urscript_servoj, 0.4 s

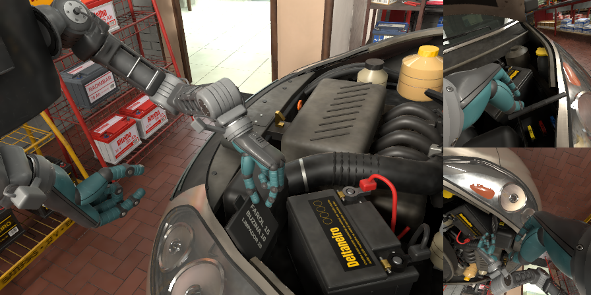R joints 78 62 -75 121 -77 55 -13, 490 -76 1019, 33 93 -16, -15 -12 -98, 17, tips 15 25 124, 16 69 125, 7 43 74, -10 40 66. L joints 31 27 -31 103 28 -69 41, 612 118 855, 10 -32 -94, -99 2 -11, 5, tips 15 -33 125, 15 -62 126, 7 -43 74, -10 -40 66. Torso joints 269. Camera 830 -363 1367, -43 69 -58, 88 46 -10
servoj([1.3662, 1.0767, -1.3068, 2.1060, -1.3505, 0.9646, -0.2309]) # right
rq_move(211) # right
set_thumb([0.015, 0.025, 0.124]) # right
set_index([0.016, 0.069, 0.125]) # right
set_middle([0.007, 0.043, 0.074]) # right
set_ring([-0.010, 0.040, 0.066]) # right
servoj([0.5372, 0.4652, -0.5427, 1.8017, 0.4960, -1.2046, 0.7106]) # left
rq_move(242) # left
set_thumb([0.015, -0.033, 0.125]) # left
set_index([0.015, -0.062, 0.126]) # left
set_middle([0.007, -0.043, 0.074]) # left
set_ring([-0.010, -0.040, 0.066]) # left
set_torso([0.269])

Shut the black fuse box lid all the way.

servoj([1.3666, 1.0767, -1.3066, 2.1061, -1.3509, 0.9646, -0.2301]) # right
set_index([0.016, 0.070, 0.125]) # right
set_middle([0.006, 0.043, 0.074]) # right
servoj([0.4092, 0.5052, -0.5708, 1.9035, 0.4232, -1.1587, 0.7770]) # left
rq_move(240) # left
set_thumb([0.016, -0.032, 0.124]) # left
set_middle([0.006, -0.043, 0.074]) # left
